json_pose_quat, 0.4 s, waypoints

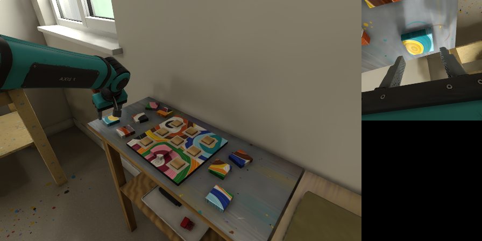R 657 304 43, 12 51 -85, -97 23 0, 66. Camera 282 -316 448, 68 49 -55, 58 -81 0
{"arm": {"position": [0.657, 0.304, 0.043], "rotation": [0.212, -0.595, 0.756, 0.169], "gripper": 0.066}}

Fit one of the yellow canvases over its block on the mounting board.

{"arm": {"position": [0.657, 0.302, 0.017], "rotation": [0.214, -0.596, 0.756, 0.166]}}
